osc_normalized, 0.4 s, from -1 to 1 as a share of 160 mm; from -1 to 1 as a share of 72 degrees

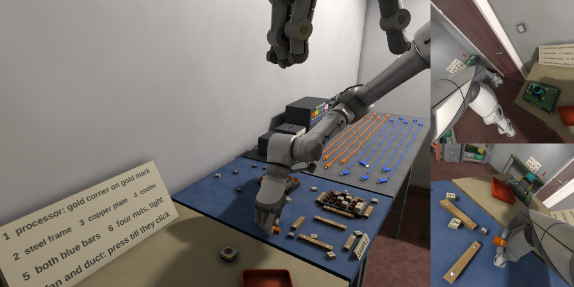R 520 -336 4, 0 0 -100, 77 64 0, 10, tips 17 32 122, 18 69 124, 7 47 80, -11 43 71. L 673 47 521, 0 0 -100, -100 0 0, 104, tips 9 10 133, 25 -112 135, 6 -113 135, -11 -113 131. Base. Camera 874 288 542, -28 -89 -36, -95 32 -4

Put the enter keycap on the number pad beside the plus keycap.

[0.000, 0.000, 0.000, 0.000, 0.000, 0.000, 0.97, 0.005, 0.025, 0.000, 0.006, -0.032, 0.000, 0.000, 0.000, 0.000, 0.000, 0.000, 0.000, 0.000, 0.000, 0.000, 0.000, 0.000, 0.000, -1.00, 0.000, 0.000, 0.000, 0.000, 0.000, 0.000, 0.000, 0.000, 0.000, 0.000, 0.000, 0.000, 0.000, 0.000, 0.000]
